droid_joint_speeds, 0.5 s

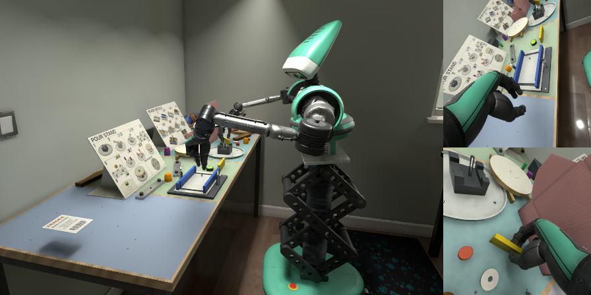R joints 74 81 -81 82 116 -47 -50, 517 -463 34, 0 0 -100, 81 59 0, 15, tips 15 30 124, 24 60 125, 6 59 125, -10 40 66, -21 39 60. L joints 44 82 -27 90 115 -79 -56, 471 413 172, -1 -1 -100, -50 87 0, 22, tips 15 -28 125, 23 -66 125, 6 -65 126, -10 -40 66, -21 -39 60. Torso joints 242. Base. Camera 242 1416 546, 15 -95 -29, -99 -16 0

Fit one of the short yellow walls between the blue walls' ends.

[0.00, 0.00, 0.00, 0.00, 0.00, 0.00, 0.00, 1.00, 0.000, 0.008, 0.000, 0.000, -0.009, 0.000, -0.001, -0.006, -0.001, 0.000, 0.000, 0.000, 0.000, 0.000, 0.000, 0.00, 0.00, 0.00, 0.00, 0.00, 0.00, 0.00, 0.77, 0.000, 0.000, 0.000, 0.000, 0.000, 0.000, 0.000, 0.000, 0.000, 0.000, 0.000, 0.000, 0.000, 0.000, 0.000, 0.000, 0.000, 0.000, 0.000]
